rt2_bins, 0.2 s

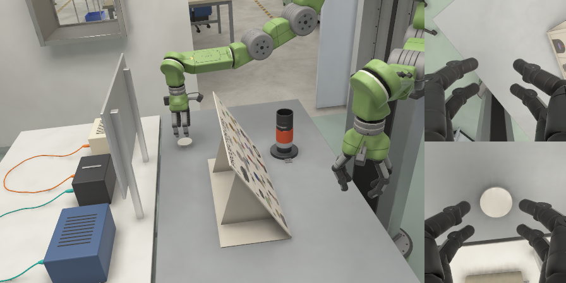R 593 -384 922, 0 0 -100, 60 80 0, 59, tips 18 -37 146, 18 37 146, -18 37 147, -18 -37 147. L 540 337 1052, -1 0 -100, 43 -90 0, 42, tips 18 29 147, 18 -29 147, -18 -29 146, -18 29 147. Base. Camera 1182 727 1625, -46 -72 -53, -81 58 -8

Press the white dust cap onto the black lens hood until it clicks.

0 128 128 127 128 128 128 138 128 128 128 128 128 128 128 128 128 128 128 128 128 128 128 128 128 128 170 128 128 128 128 128 128 128 128 128 128 128 128 128 128 128
